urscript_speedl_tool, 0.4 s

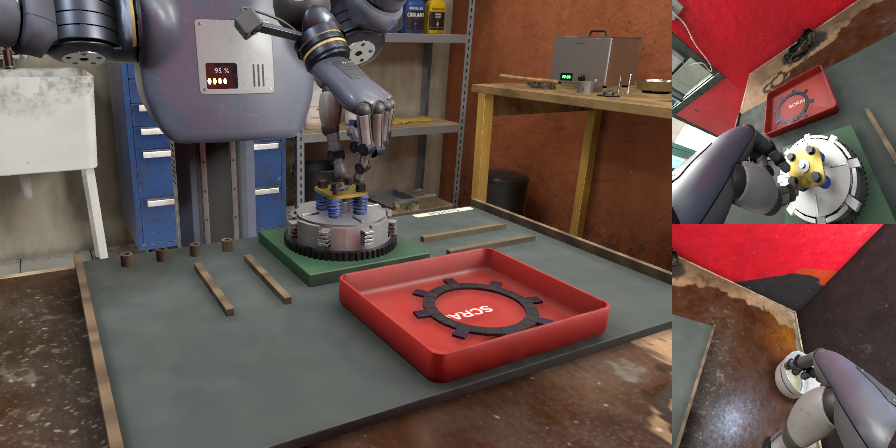R -342 -29 506, 0 100 0, 1 0 -100, 96, tips 15 -12 123, 21 106 124, 4 106 125, -13 107 122, -28 104 102. L 19 156 692, 0 100 -1, -71 0 70, 6, tips 15 -32 125, 16 -62 125, 6 -44 74, -10 -40 66, -21 -40 59. Camera 268, 1 31 95, 100 -2 0

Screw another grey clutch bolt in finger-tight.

speedl(in_tool([0.000, 0.000, 0.000, 0.00, 0.00, 0.00]), a=5) # right
rq_move(0) # right
set_thumb([0.000, 0.000, 0.000]) # right
set_index([0.000, 0.000, 0.000]) # right
set_middle([0.000, 0.000, 0.000]) # right
set_ring([0.000, 0.000, 0.000]) # right
set_little([0.000, 0.000, 0.000]) # right
speedl(in_tool([-0.001, 0.001, 0.010, -0.02, 0.01, -2.10]), a=5) # left
rq_move(253) # left
set_thumb([0.000, -0.004, -0.002]) # left
set_index([0.000, 0.013, 0.000]) # left
set_middle([0.000, 0.000, 0.000]) # left
set_ring([0.000, 0.000, 0.000]) # left
set_little([0.000, 0.000, 0.000]) # left
